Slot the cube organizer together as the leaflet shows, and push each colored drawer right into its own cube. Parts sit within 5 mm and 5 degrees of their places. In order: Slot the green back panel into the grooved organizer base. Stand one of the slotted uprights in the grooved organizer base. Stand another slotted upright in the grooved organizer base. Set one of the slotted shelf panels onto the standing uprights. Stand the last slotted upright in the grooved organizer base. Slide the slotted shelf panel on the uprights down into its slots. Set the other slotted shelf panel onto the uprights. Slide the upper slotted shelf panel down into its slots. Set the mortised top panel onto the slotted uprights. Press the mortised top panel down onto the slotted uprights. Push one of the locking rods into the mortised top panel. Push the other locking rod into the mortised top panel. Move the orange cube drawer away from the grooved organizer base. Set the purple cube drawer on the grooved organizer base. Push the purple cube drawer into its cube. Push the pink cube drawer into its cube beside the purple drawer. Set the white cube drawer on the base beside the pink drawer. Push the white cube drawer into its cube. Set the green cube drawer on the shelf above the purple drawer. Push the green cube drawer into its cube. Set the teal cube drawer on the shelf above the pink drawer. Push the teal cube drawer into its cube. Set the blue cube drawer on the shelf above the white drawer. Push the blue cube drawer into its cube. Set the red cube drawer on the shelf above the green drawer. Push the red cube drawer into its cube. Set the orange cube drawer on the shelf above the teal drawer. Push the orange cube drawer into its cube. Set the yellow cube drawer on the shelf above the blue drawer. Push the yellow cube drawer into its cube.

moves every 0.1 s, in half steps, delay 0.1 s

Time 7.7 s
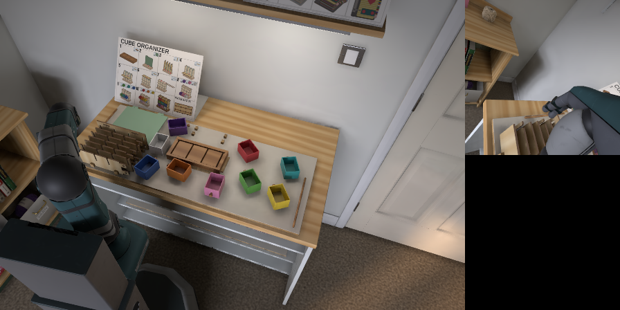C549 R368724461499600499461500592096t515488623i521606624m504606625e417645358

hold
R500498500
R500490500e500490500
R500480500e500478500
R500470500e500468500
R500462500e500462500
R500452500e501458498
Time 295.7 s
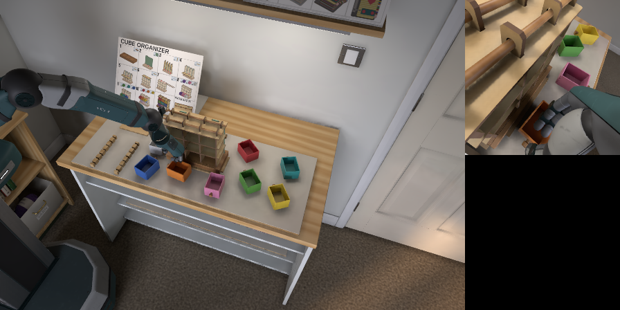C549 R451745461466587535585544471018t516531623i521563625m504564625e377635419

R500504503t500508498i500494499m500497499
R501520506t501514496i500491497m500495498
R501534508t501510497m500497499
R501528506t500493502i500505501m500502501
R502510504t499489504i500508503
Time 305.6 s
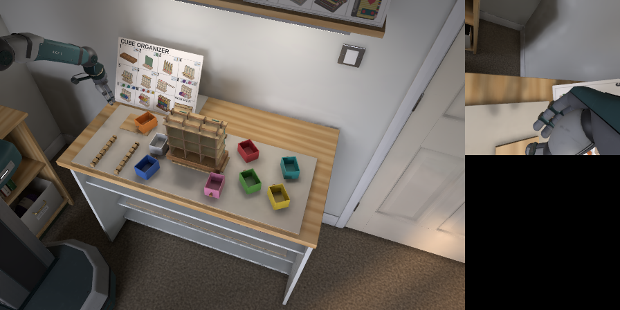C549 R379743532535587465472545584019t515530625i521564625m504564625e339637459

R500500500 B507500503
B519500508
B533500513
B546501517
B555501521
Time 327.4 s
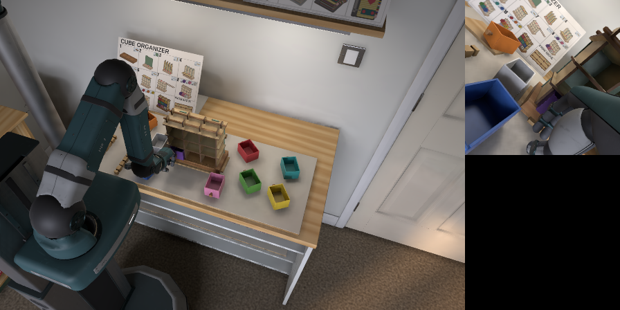C549 R448762461509598519535479592013t515533624i521561626m504561625e436628421

R505496514503500500500
hold
hold
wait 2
Rm499501500
R500502497
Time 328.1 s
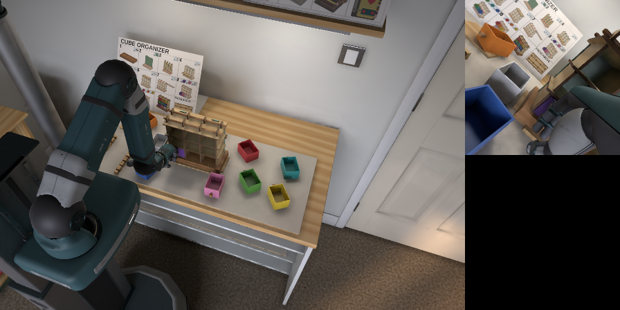C549 R449761463510597520534477591013t515533624i521561626m504560625e436628421

Rm500501500
hold
hold
R506482476482500504500t500497500i500503500m500502500
R514464453461500508500
R531460443450500509500t500498500
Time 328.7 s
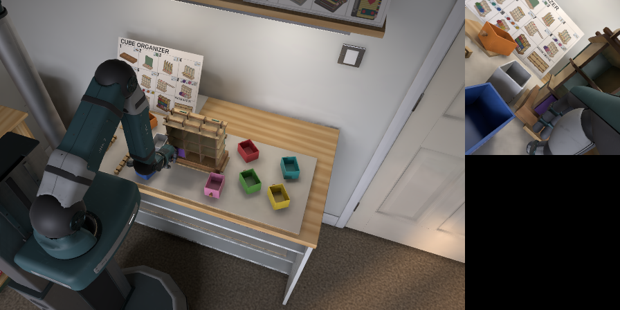C549 R449761461509598516535482592014t515532624i521561626m504562625e436626419

R551470444446500511500
R569478450443498514500
R579480450444496517500
R583480448446496521500
R579482450450496525500
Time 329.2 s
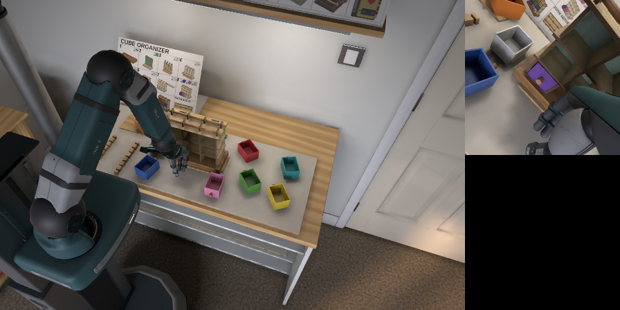C549 R464753444496594465531535588018t515530624i521564626m504563625e443613405

R553488468468498518500
R524496486
hold
hold
hold
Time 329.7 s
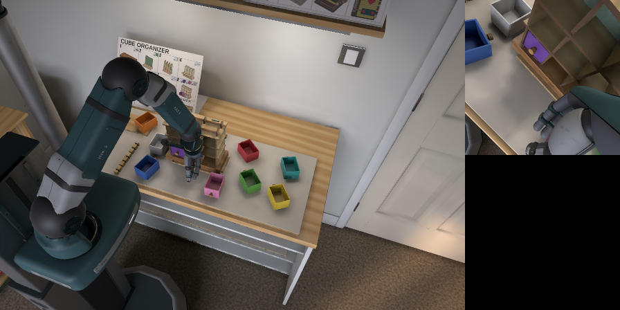C549 R472750438487585448526553581018t515530624i521564626m504563625e447615404

hold
hold
hold
hold
B504500500
B517500500
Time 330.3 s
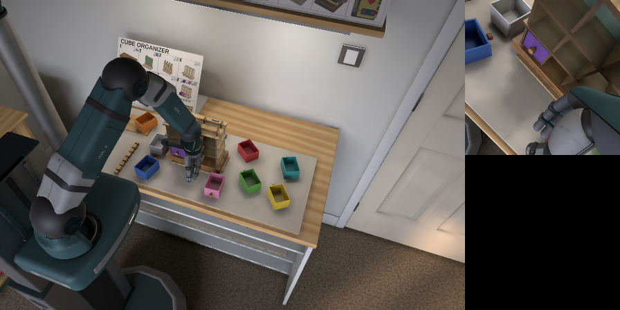C549 R472751438487585448526553581018t515530624i521564626m504563625e447615404

B532500500
B542500499
B541500499
B531500500
B514500500
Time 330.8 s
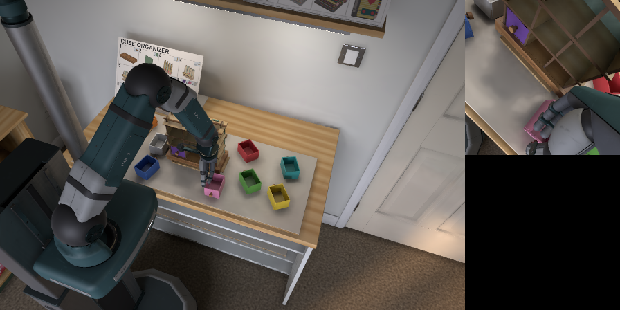C549 R488751432487585448526553581018t515530624i521564626m504563625e462615399

hold
hold
hold
hold
hold
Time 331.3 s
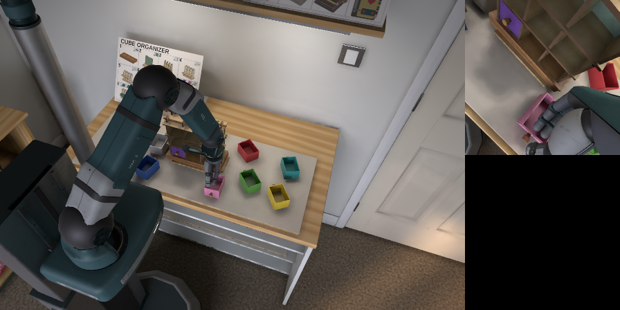C549 R490751431487585448526553581018t515530624i521564626m504563625e466615397

hold
R497526500
R499550502
R499552502
R500538500
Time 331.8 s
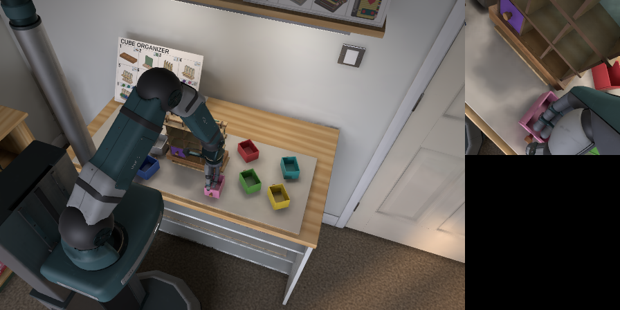C549 R490756431487585448526553580018t515530624i521564626m504563625e467619400

R498522499
hold
hold
hold
hold
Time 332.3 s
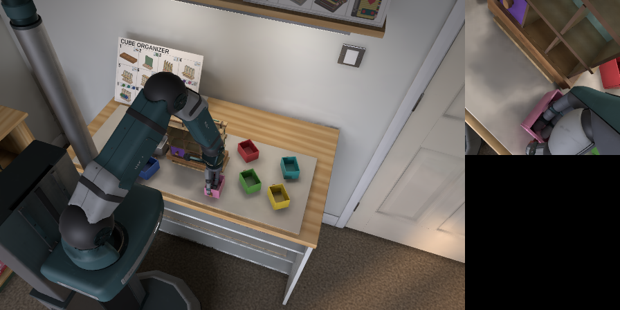C549 R490761431487585448526553581018t515530624i521564626m504563625e469623402

hold
hold
R498498499
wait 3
Rt500505500i500494500m500495500
hold
Rt500505500i500494500m500495500
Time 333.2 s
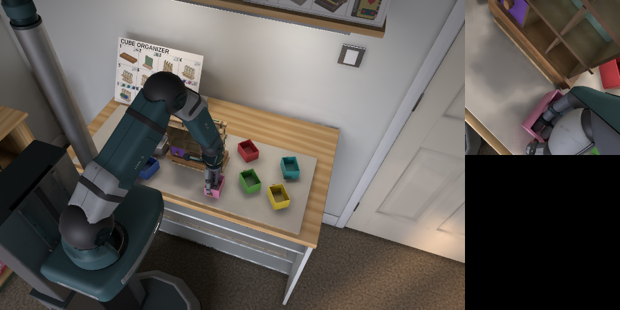C549 R490761431487585448526553581011t515533624i521560626m504560625e469622402

Rt500505500i500493500m500495500
Rt500504500i500494500m500495500
Rt500501500i500496500m500495500
Rt501504498i500496498m500499499
Rt501511496i500493497m500498498
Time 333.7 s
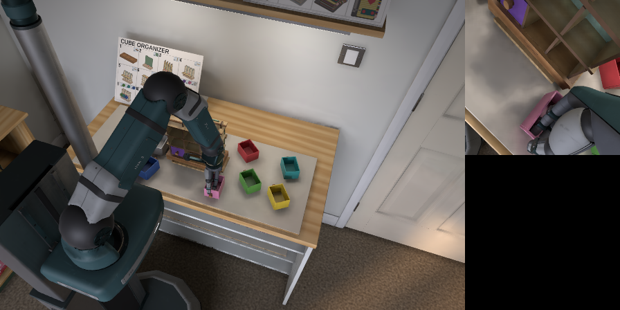C549 R490761431487585448526553581005t515535625i521555626m504555626e469622402

Rt502517494i500490496m500497498
Rt502517494i499490496m500496498
hold
hold
R501484498
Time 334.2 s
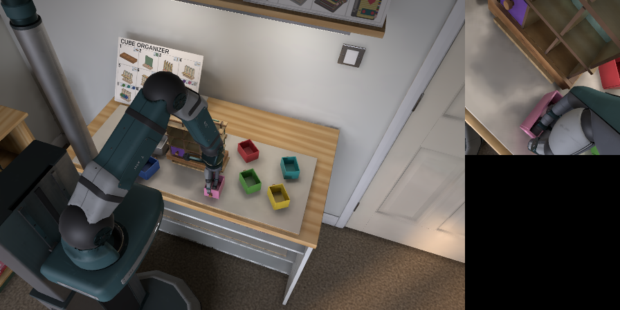C549 R490761431487585449526553581003t515537624i521553625m504555625e468622402

R501464498
R500448497
R498438499
R500424500
R502418501t501512496i500490496m501496498
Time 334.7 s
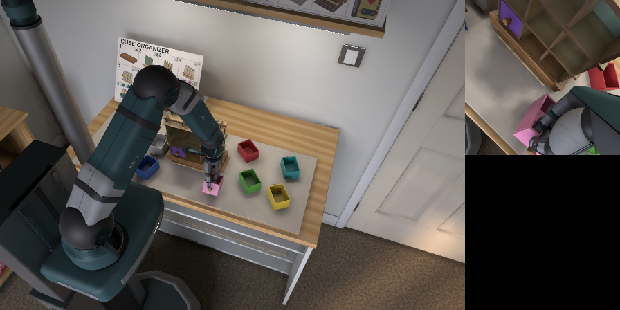C549 R490747431487585449526553581000t515540623i520553625m504555625e464612396

R500446500
R500480500
hold
hold
B499500500
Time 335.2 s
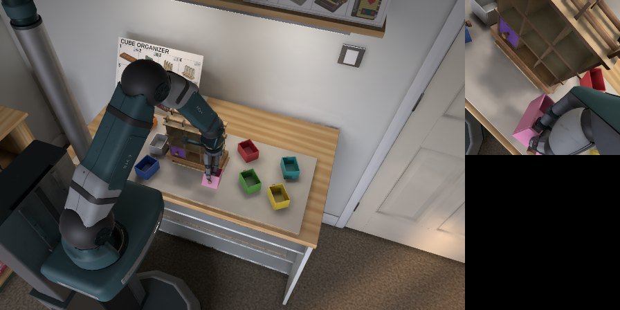C549 R490740431487585448526553581000t515540623i522553625m505555625e462608392

B491500500
R500498500 B476500500
B460500500
B452500500
B454500500
